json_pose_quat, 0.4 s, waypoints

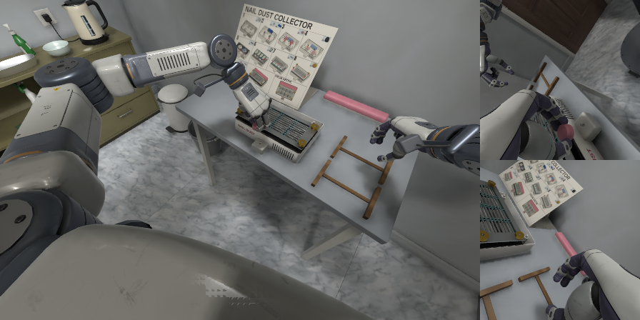R 533 -187 151, 19 6 -98, 93 31 20, 34, tips 15 22 124, 23 71 125, 6 72 125, -10 40 66, -22 39 59. L 539 150 109, 26 -11 -96, 44 90 1, 18, tips 15 -31 123, 24 -65 125, 6 -64 124, -10 -42 56, -22 -42 51. Base. Head 23 54. Camera 117 28 520, 54 23 -81, 39 -92 0
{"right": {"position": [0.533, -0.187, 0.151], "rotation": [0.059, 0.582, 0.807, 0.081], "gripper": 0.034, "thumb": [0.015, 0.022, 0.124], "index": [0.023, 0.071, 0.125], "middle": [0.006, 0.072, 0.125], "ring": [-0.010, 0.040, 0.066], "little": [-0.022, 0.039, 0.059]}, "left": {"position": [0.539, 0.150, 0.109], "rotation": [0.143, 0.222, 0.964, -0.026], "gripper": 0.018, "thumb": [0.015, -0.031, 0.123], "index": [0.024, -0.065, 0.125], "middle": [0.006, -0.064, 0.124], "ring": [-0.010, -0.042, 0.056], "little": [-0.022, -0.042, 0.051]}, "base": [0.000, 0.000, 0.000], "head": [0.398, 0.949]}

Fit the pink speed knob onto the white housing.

{"right": {"position": [0.533, -0.186, 0.152], "thumb": [0.014, 0.022, 0.124], "index": [0.023, 0.072, 0.125], "middle": [0.007, 0.071, 0.125], "little": [-0.021, 0.039, 0.059]}, "left": {"position": [0.533, 0.129, 0.063], "rotation": [0.141, 0.273, 0.951, -0.035], "gripper": 0.003, "thumb": [0.016, -0.042, 0.120], "index": [0.023, -0.059, 0.123], "middle": [0.006, -0.059, 0.123], "ring": [-0.010, -0.042, 0.057]}}
